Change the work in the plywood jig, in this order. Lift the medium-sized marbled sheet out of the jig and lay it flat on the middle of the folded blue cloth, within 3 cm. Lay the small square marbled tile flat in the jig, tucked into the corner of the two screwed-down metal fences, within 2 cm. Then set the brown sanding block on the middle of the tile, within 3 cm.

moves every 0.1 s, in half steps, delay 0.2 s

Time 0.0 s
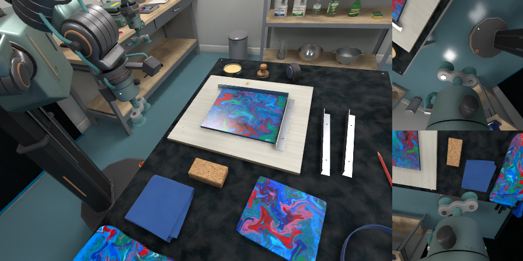C545 R456574342511599502497503400040e393470365 L432578458504600493400503495040e375485500

hold
R508506509501496497500
R524518525499490491500 L500500500
R543530541498484487500
R555538552498480482500
R562542559498478480500
R566546561497476478500
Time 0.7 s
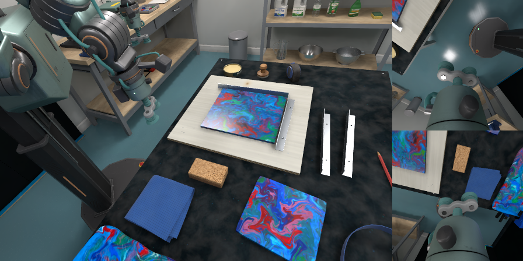C545 R464580349520598502508501400040e399473366 L432578458504600493400503495040e375485500

R568546563496476476500
R566548564494476477500
R566546564494478477500e556540542
R568546563494478480500e553544546
R569546564494476480500e552548544
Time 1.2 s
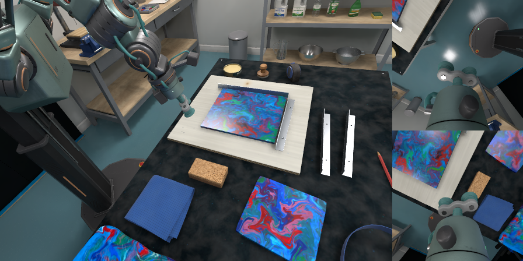C545 R483593366539592504529492405040e415482375 L432578458504600493400503495040e375485500

R566546564492476481500
R565546562492478481500
R568546563492478481500
R568546563491478484500
R568544563490478485500
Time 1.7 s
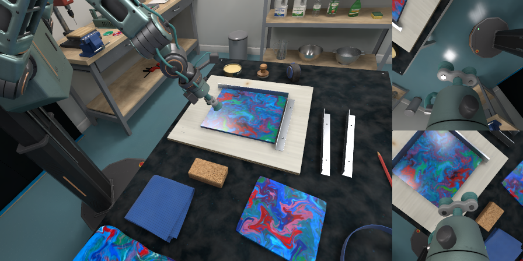C545 R501606383552585507547479414040e428497386 L432578458504600493400503495040e375485500

R566544561491480487500e532568543
R565544562491480487500e531572542
R556538554492482488500e524564532
R545530544494484492500
R528518527497490495500
